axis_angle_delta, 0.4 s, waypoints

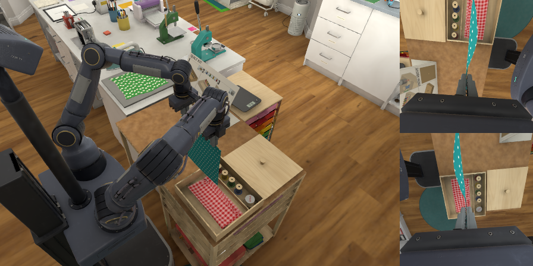R 466 -210 348, 3 0 -100, 100 0 3, 2. L 464 -28 348, 4 0 -100, -100 0 -4, 2. Base. Camera 8 -717 1156, 41 53 -74, 79 -61 0

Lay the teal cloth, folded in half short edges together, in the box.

right position: 1.4 -12.5 -1.1; rotation: -0.97 -0.15 -0.17 0.2; gripper: 0.2
left position: 1.3 -12.4 -1.1; rotation: -0.81 -0.59 0.04 0.3
base: 0.0 0.0 0.0
